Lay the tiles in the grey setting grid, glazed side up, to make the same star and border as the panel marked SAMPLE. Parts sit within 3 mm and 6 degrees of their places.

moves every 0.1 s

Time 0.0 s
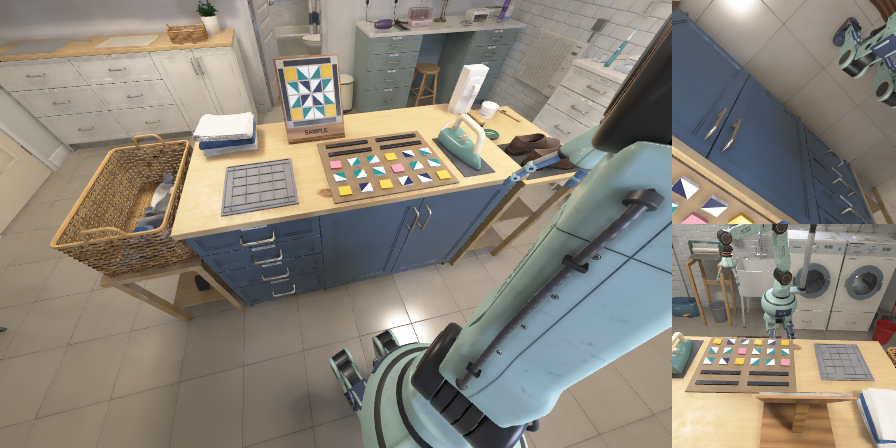C552 R618586339500600500412500452142t500418647i571541647m429541647e554508282

hold
B503500498
B512499494
B524498487
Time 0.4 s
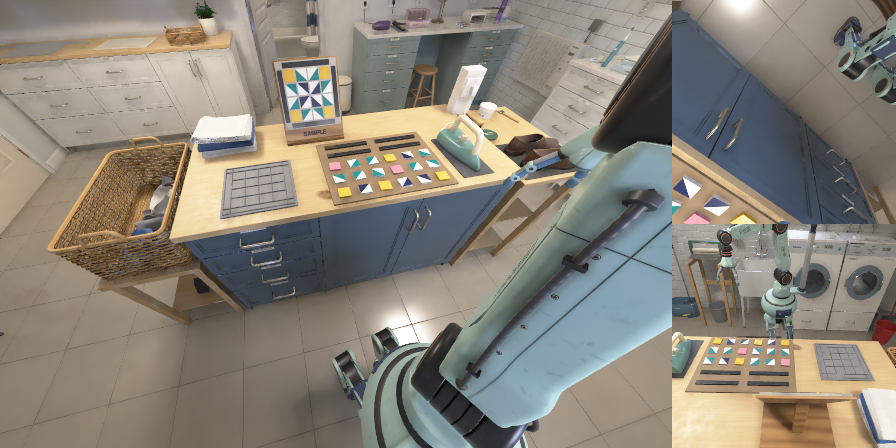C552 R618585339500600500412500452142t500418647i571541647m429541647e554508282

B536497481
B546497476
B554496472
B559495468
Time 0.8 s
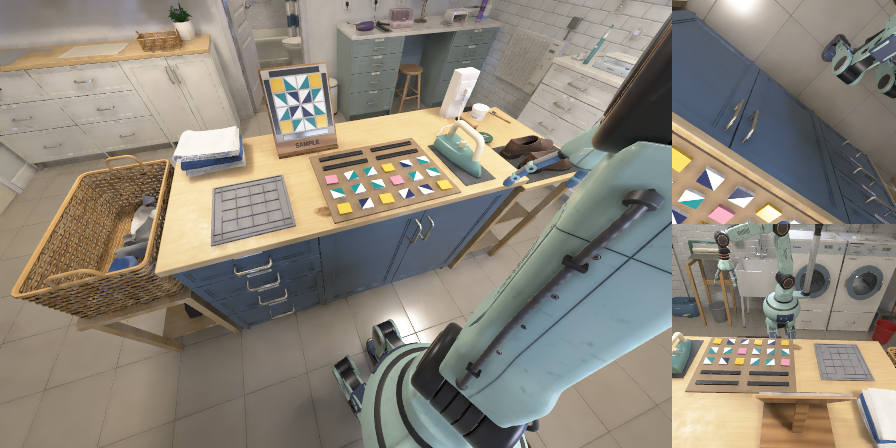C552 R618585339500600500412500452142t500418647i571541647m429541647e556508280

B563495466
B564495466
B562495467
B557495469
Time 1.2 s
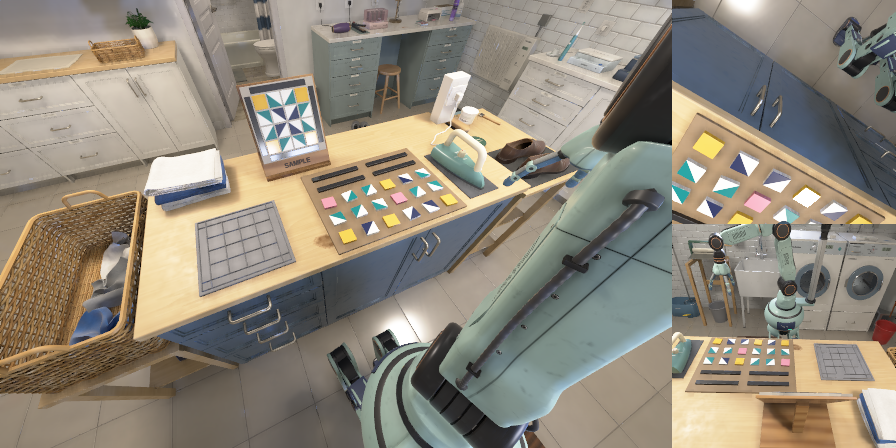C553 R618586338500600500412500452142t500418647i571541647m429541647e556508279

B551495472
B542496477
B533497482
B523499488
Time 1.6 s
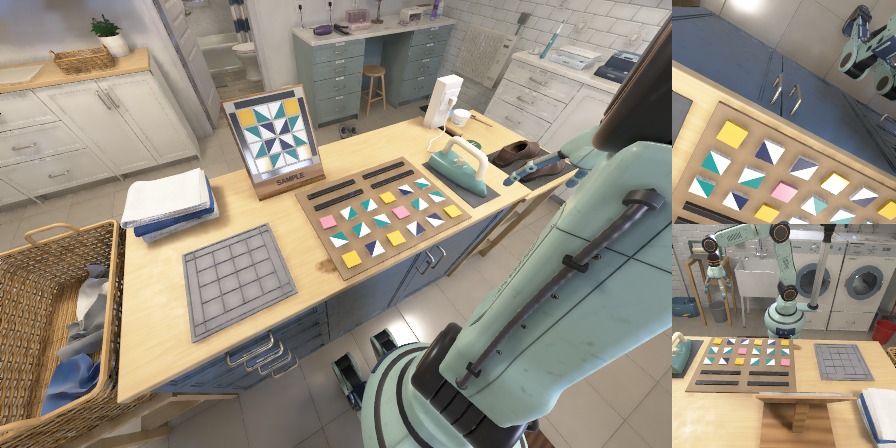C553 R618586338500600500412500452142t500418647i571541647m429541647e555508281

B511500494
hold
hold
hold
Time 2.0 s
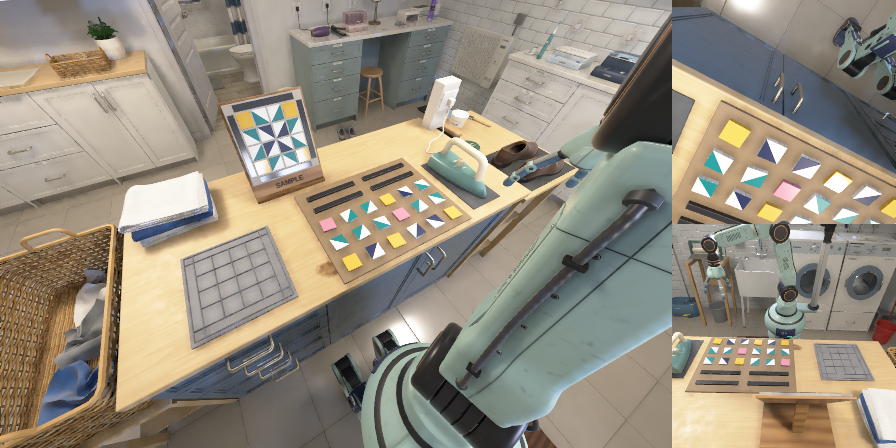C552 R618586339500600500412500452142t500418647i571541647m429541647e554508283

hold
hold
hold
hold
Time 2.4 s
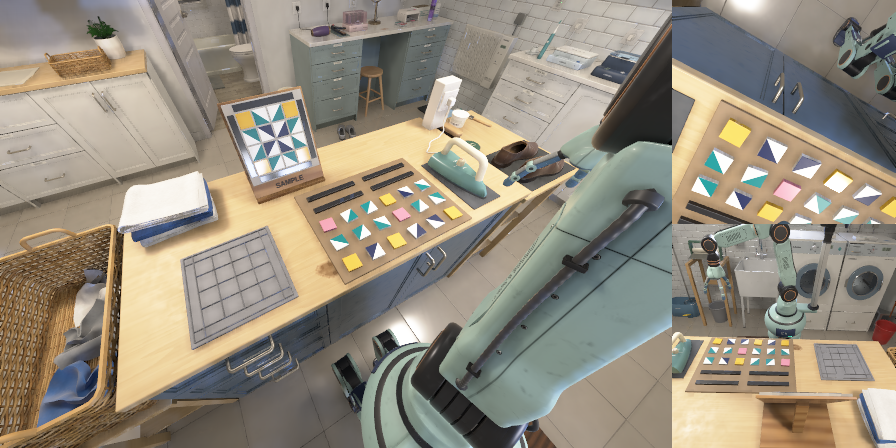C552 R618586339500600500412500452142t500418647i571541647m429541647e554508282

hold
hold
hold
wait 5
R495500505500503500500t500502500i498499500m502499500
